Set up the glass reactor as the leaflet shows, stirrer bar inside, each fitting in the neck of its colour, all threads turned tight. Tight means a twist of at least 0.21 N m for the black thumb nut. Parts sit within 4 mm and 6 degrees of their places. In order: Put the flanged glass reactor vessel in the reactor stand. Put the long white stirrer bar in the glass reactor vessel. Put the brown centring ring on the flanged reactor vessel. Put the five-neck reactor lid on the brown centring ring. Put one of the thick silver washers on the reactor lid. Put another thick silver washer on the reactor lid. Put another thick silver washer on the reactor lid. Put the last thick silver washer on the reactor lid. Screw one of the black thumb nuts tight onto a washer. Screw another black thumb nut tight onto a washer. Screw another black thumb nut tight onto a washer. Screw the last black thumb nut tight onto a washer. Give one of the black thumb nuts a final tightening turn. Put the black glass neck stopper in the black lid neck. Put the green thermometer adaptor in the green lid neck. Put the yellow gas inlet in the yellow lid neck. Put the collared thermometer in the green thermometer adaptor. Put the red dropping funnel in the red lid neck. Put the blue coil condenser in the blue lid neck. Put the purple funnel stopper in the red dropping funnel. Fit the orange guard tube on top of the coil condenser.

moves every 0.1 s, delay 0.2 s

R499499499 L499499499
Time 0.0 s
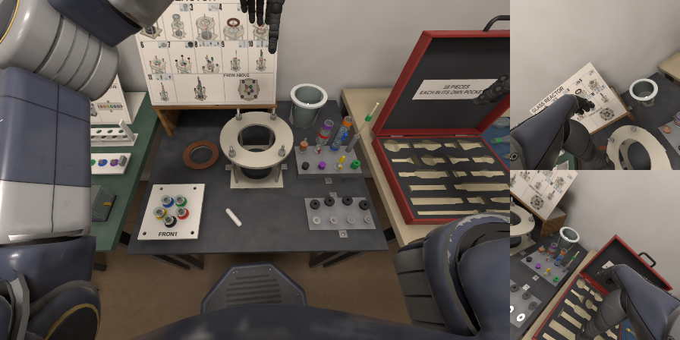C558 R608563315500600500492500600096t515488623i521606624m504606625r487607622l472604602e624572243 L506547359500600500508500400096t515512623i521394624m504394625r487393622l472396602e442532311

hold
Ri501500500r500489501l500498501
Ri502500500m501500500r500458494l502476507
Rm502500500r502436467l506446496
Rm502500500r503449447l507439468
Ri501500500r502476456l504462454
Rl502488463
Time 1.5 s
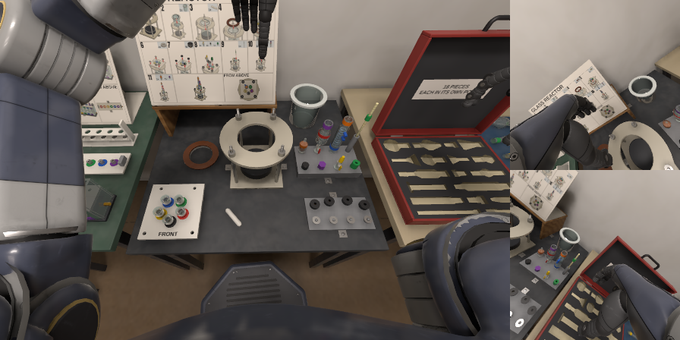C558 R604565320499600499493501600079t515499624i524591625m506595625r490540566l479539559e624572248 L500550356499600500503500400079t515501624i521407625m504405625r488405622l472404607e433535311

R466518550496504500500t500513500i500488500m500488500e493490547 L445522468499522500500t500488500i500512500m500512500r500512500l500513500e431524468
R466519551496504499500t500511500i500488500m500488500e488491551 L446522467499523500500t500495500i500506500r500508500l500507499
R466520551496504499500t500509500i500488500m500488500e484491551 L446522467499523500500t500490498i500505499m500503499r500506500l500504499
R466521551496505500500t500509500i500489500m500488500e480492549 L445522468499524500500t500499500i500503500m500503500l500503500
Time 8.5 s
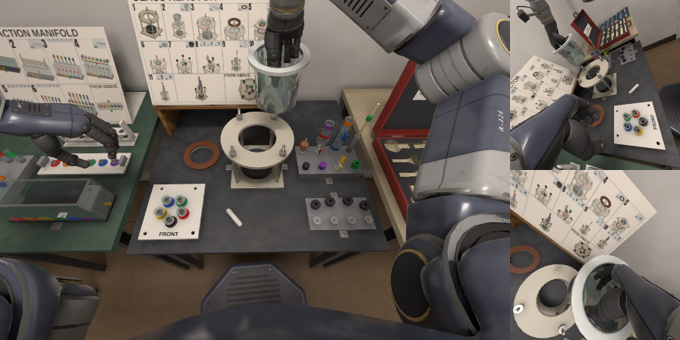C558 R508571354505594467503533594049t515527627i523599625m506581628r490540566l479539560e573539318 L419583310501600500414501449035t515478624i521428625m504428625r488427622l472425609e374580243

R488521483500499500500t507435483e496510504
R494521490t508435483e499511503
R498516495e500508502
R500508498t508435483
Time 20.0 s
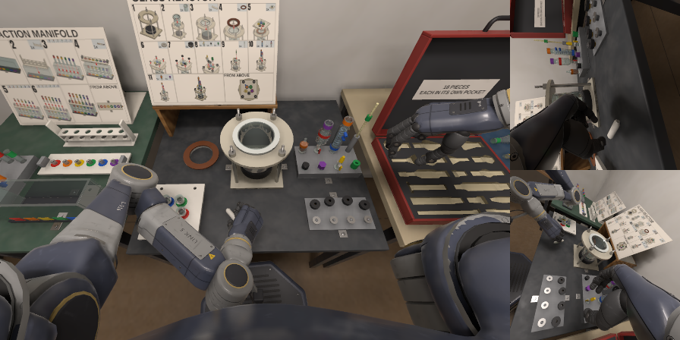C558 R578584312500600500413500549036t515522624i523572626m506572625r490540566l478539560e620585250 L487639298453571553425500434017t515476625i515431625m506456574r490460566l478461560e430601301

hold
L499502499
L500511499
L500520498501500500500t500498500
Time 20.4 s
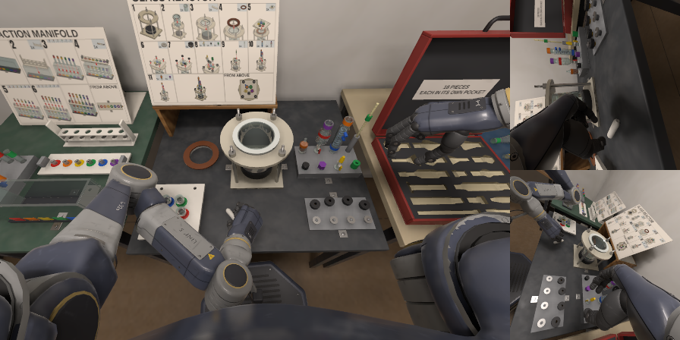C558 R578584312500600499413500549036t515522624i523572626m506572625r490540566l478539560e621585250 L486640298453571553425500434017t515476625i515431625m506456574r490460566l478461560e429601301

L500522498t500494499i500504499m500500499r500500499l501500499
L499520499t500496500i500503500m499500500r500501500l501500500
L499511499t500495500i500504500m499500500r500501500
L499503499m500500501r500500501
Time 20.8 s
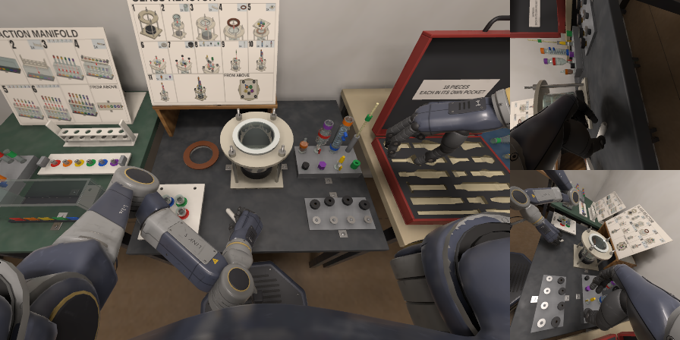C558 R578584312500600499413500549036t515522624i523572626m506572625r490540566l478539560e621585250 L487649297453570553425500434011t515471624i515434625m506456574r490460566l479461559e429603299

Lt500496500i500504500
Lt500496500i500504500
Lt500495500i500504500
Lt500495500i500504500
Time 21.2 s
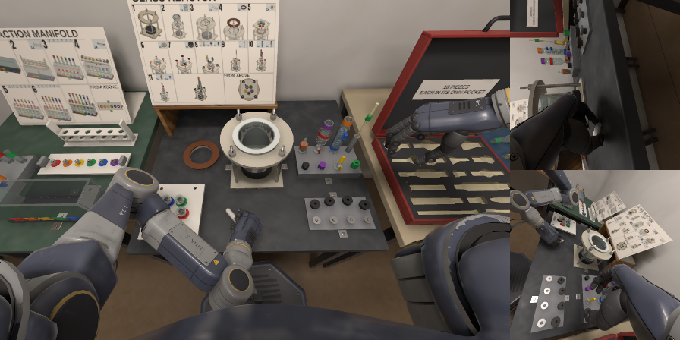C558 R578584312500600500413500549036t515522624i523572626m506572625r490540566l478539560e621585250 L487650297453570553425500434007t515468624i515436625m506457574r490460567l479461560e429603299

Lt501495500i501505500
Lt501497499i501503499m500500499r500500499
Lt501492497i501509497m500500497r500500497l500500498
Lt501487495i502513495
Lt501491497i501509497m500500497r500500497l501500497
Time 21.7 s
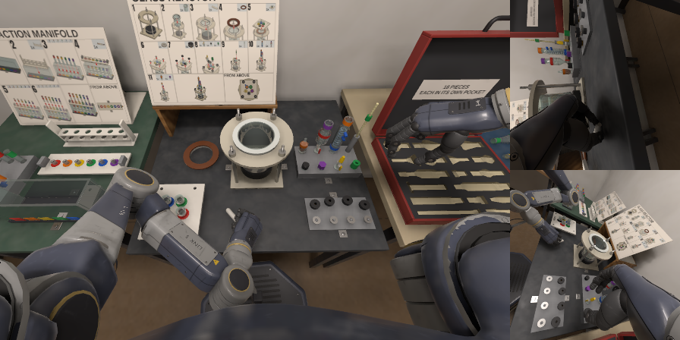C558 R578584312500600500413500549036t515522624i523572626m506572625r490540566l478539560e620585250 L487650297453570553425500434003t515465625i516439626m506456575r490460566l479461560e429603299

L499498499t501495498i501505498m500500497r500500497
L500492499m500500497r500500497l501500497
L500482500499500499500m500500497r500500497e500494504
L500466502495500497500m500500497l500500498e493489506
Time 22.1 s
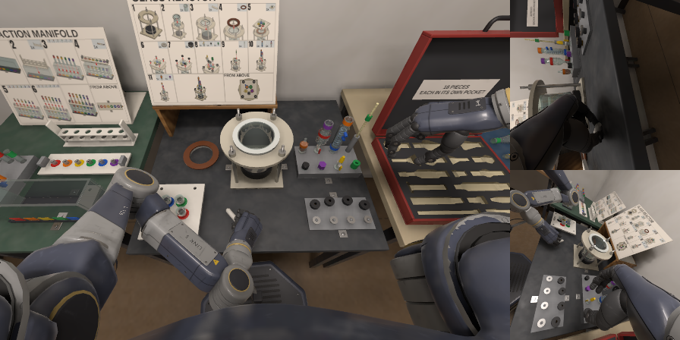C558 R578584312500600499413500549036t515522624i523572626m506572625r490540566l478539560e620585250 L487649297453570553425500434002t515465624i516440625m506456570r490460562l479461557e429603299

L500452505491499495500e485488504
L501443510487499493500t500494499i501506499m500500497r500499498l500499498e482484504
L503440516485499492500t500492498i501507498m500500497e483470513
L505443521484499491500t500491497i501509497r500499498l500499498e484456517
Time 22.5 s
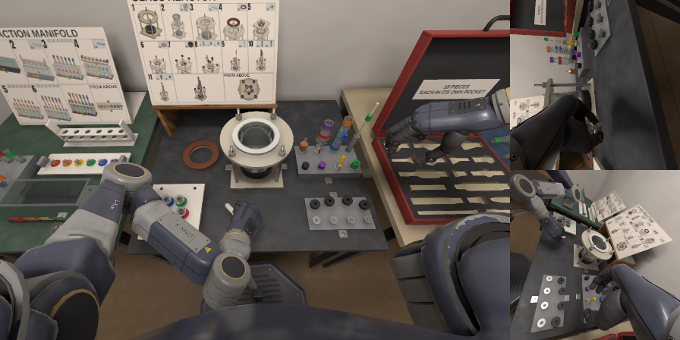C558 R578584312500600499413500549036t515522624i523572626m506572625r490540566l478539560e620585250 L487636298456576547425498433002t515465624i516440625m507456567r490460560l479461554e426599301

L507446524484499490500t501488496i501511496m500499498r500499498e479449514
L508448528483499489500t502487496i502512496m500499498l500499499e480461505
L509448533481498489500t502488497i502511497r500499499l500499499e488479502
L511451539481498488500t501490497i501509497r499499499e500489503
